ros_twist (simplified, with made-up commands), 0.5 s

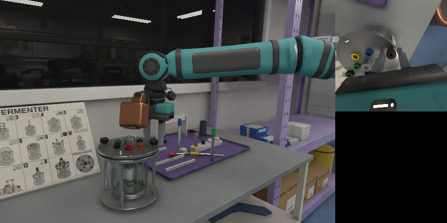R 569 453 992, 1 0 -100, -89 -46 -1, 34. Base. Camera 18 842 1212, 77 -61 -19, -62 -78 2

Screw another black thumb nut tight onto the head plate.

twist: {linear: {x: 0.000, y: 0.000, z: 0.000}, angular: {x: 0.00, y: 0.00, z: 2.01}}
gripper: {position: 0.034}
cmd_vel: {linear: {x: 0.000, y: 0.000}, angular: {z: 0.000}}
